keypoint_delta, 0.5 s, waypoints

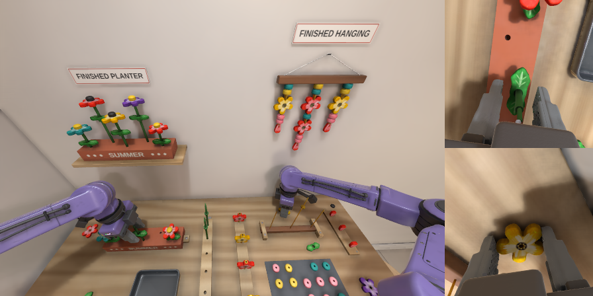R 281 630 369, 11 99 -4, 38 0 92, 51. L -296 542 231, 18 98 1, 2 1 -100, 36. Base. Camera 646, 0 60 80, 100 0 0

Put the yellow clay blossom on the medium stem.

R457421469516505539478492529 L494435494498501501498501501 B500500500
